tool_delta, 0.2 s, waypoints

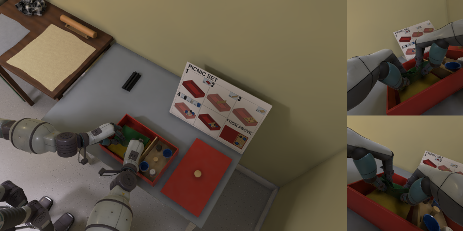R -164 1227 448, -6 88 47, 41 -41 81, 0, tips 23 46 154, 30 63 155, 7 59 154. L -232 1222 484, 47 88 10, -63 41 -66, 0, tips 22 -45 154, 28 -64 155, 5 -60 155. Base. Camera 1287, 1 90 45, 100 -1 0

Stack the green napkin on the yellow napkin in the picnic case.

R500499501500500500500t502530488i499478490m500491495 L500501501500500500500t503467486i501521491m502509495 B500500500
